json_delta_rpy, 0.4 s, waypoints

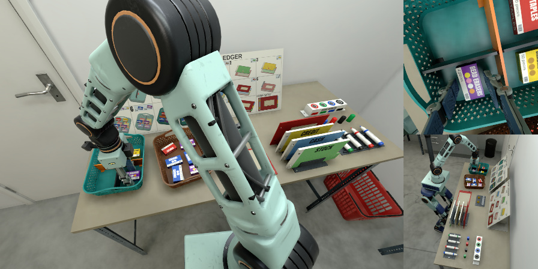R 335 369 28, 0 -1 -100, 100 8 0, 49. Base. Camera -2 128 615, 66 -6 -75, -9 -100 0

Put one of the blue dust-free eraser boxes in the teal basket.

{"arm": {"position": {"x": -0.1, "y": -9.8, "z": 65.5}, "rotation": {"roll": 0.1, "pitch": -0.1, "yaw": -5.1}, "grip": 0.37}, "base": {"forward": -1.1, "left": 0.8, "turn_left": 0.0}}
